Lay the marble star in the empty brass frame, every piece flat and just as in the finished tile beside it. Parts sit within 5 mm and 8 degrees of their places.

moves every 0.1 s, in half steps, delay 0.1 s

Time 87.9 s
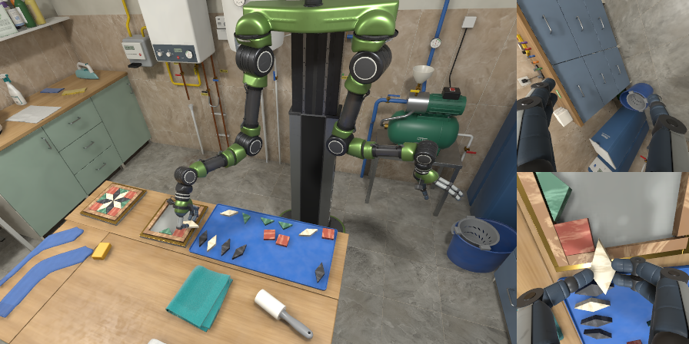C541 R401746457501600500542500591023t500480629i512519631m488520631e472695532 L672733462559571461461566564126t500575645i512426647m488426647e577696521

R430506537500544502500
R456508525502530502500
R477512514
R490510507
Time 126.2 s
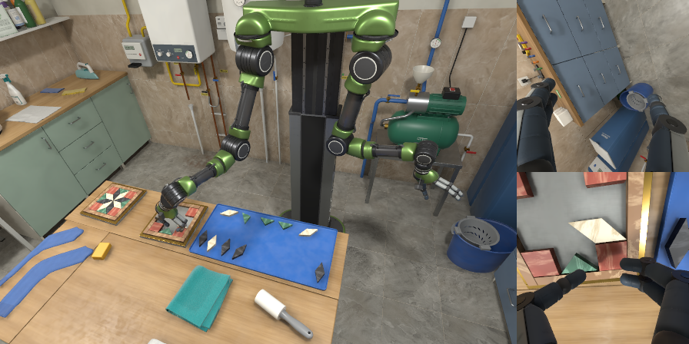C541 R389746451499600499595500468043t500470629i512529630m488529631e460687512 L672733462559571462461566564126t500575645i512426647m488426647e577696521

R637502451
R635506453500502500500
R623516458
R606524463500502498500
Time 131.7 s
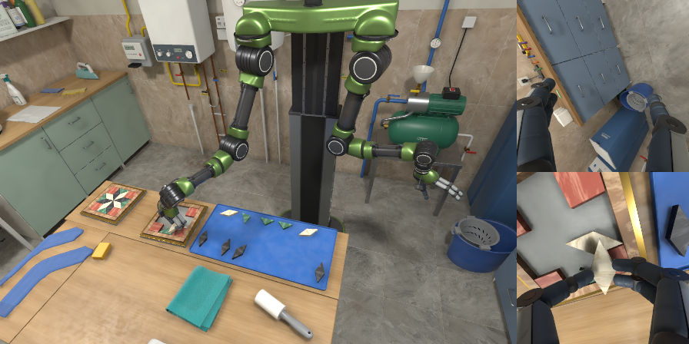C541 R385746456501600500581499442023t500480629i512520631m488520630e457685511 L672733462559571461461566564126t500575645i512426647m488426647e577696521

R430506537500514502500
R455506523
R477510514
R492510505
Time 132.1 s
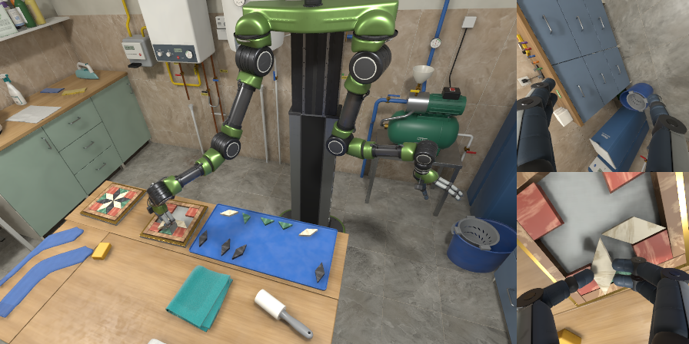C541 R373748462500600500577500436023t500480629i512520631m488520630e449681510 L672733462559571461461566564126t500575645i512426647m488426647e577696521

hold
hold
hold
R502498502
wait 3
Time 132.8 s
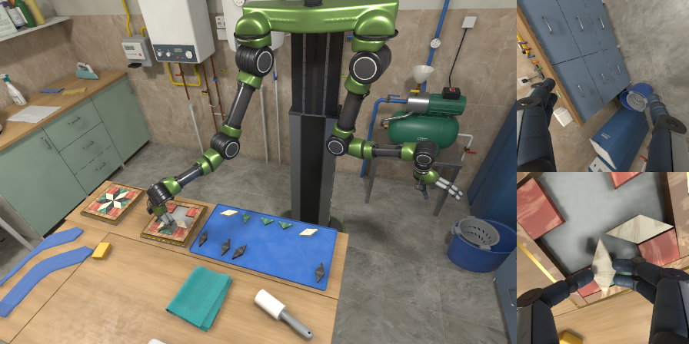C541 R372749462500600500577500436023t500480629i512520631m488520630e449681509 L672733462559571461461566564126t500575645i512426647m488426647e577696521

hold
R504498502
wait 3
R504498502
R506500502
R506502500
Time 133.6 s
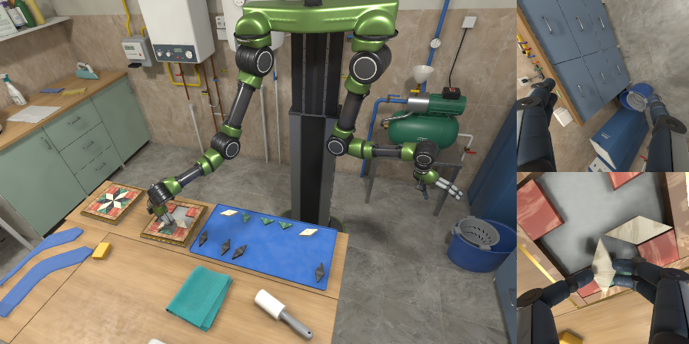C541 R373749462500600500577500436023t500480629i512520631m488520630e449681510 L672733462559571461461566564126t500575645i512426647m488426647e577696521

R506502500
R504506500
R502510502
R502512502
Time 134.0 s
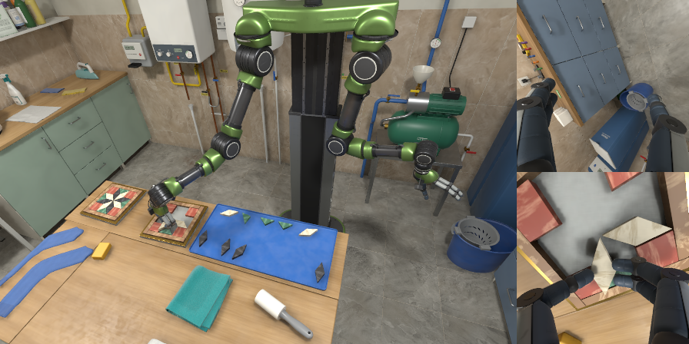C541 R374750462500600500577500436023t500480629i512520631m488520630e449681510 L672733462559571461461566564126t500575645i512426647m488426647e577696521

R500512502
R500508500500500500500
R498504498
hold
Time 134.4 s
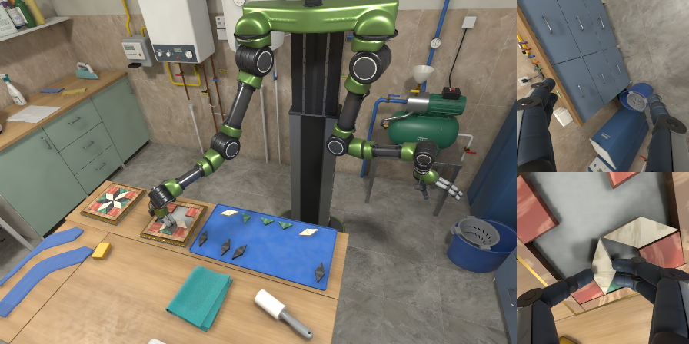C541 R373752462500600500577500436023t500480629i512520631m488520630e449681509 L672733462559571461461566564126t500575645i512426647m488426647e577696521

R500498498
hold
hold
hold
R502496502t500506497i500495498m500494498
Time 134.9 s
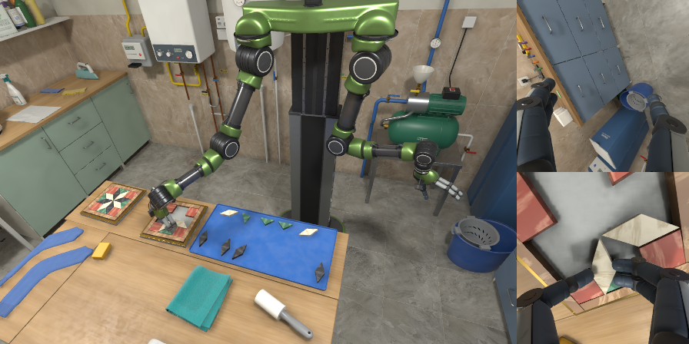C541 R373753461500600500577500436023t500480629i512520631m488520630e448680509 L672733462559571461461566564126t500575645i512426647m488426647e577696521

R502492502t500502499i500498499m500498499
R502486502t500499500i500501500m500501500
R504478500t500498500i500502500m500502500
R514476495500498500500t500496500i500504500m500504500
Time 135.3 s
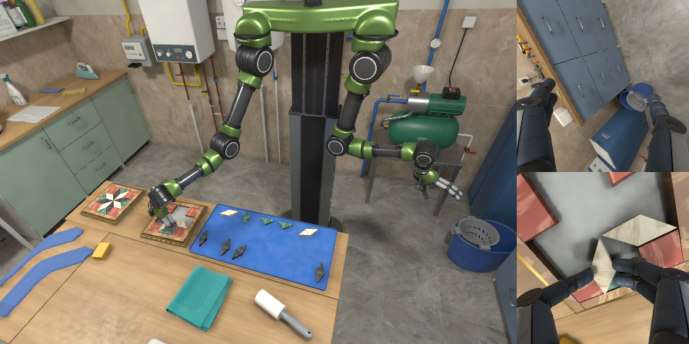C541 R373751461500600500577500436024t500480629i512520631m488521631e448680509 L672733462559571461461566564126t500575645i512426647m488426647e577696521

R529478488500496500500t500494500i500506500m500506500
R557478478500492500500t500495501
R582476466500490500500t500496501m500503500
R609480455500486500500
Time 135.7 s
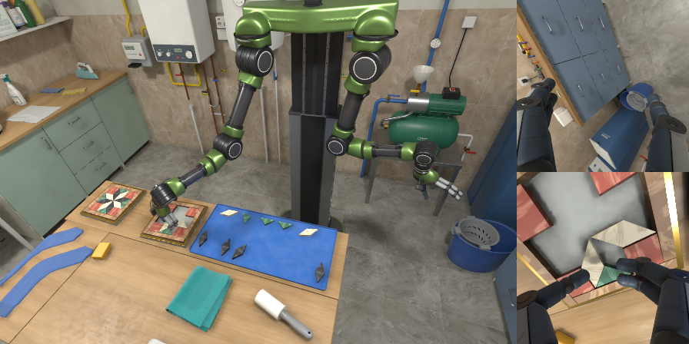C541 R378748459500600500579500438035t500474629i512525631m488526631e451682510 L672733462559571461461566564126t500575645i512426647m488426647e577696521

R629486445500482500500
R640492441500480500500
R644496438500480498500
R646498438500480498500
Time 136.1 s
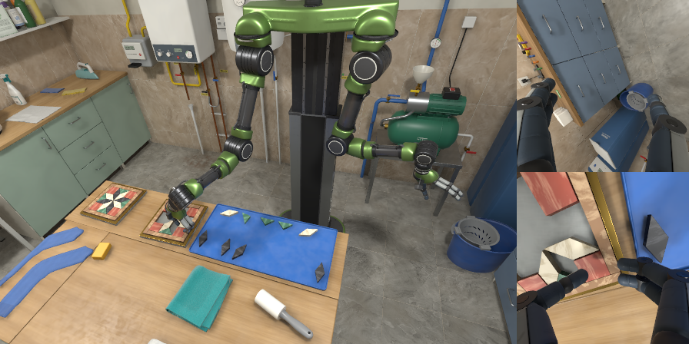C541 R399746450499600500584501446037t500473630i512526631m488527631e462687511 L672733462559571462461566564126t500575645i512426647m488426647e577696521

R646500438500480498500
R646500438500480498500
R642504440500482498500
R629514445498484500500
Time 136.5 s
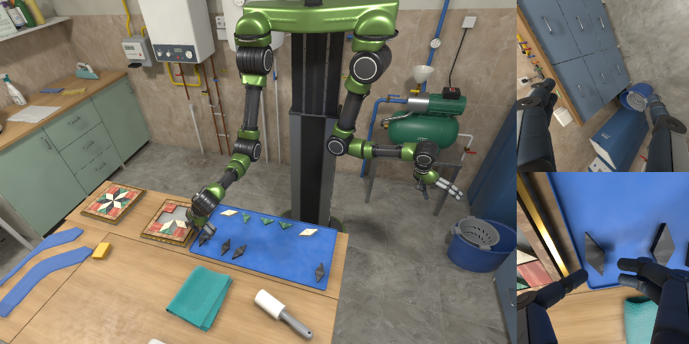C541 R423746439500600500590500456037t500473630i512526631m488527631e472689511 L672733462559571462461566564126t500575645i512426647m488426647e577696521

R613524452500486500500
R586530464500488498500
R559528476500492498500
R531524488
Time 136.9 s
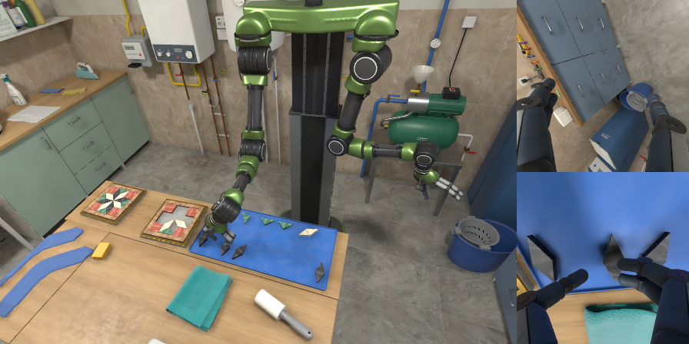C541 R441750432500600501593501463037t500473630i512526631m488527631e478689509 L672733462559571462461566564126t500575645i512426647m488426647e577696521

R514520495
R504512500
hold
hold
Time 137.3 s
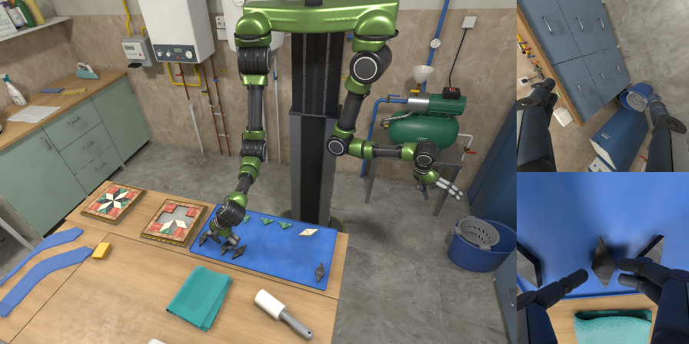C541 R443753431500600500593500464037t500473630i512526631m488527631e479689508 L672733462559571461461566564126t500575645i512426647m488426647e577696521

R500500502
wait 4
R498498502
hold
hold
R500508502498498500500
R500518504498496500500
R500518504
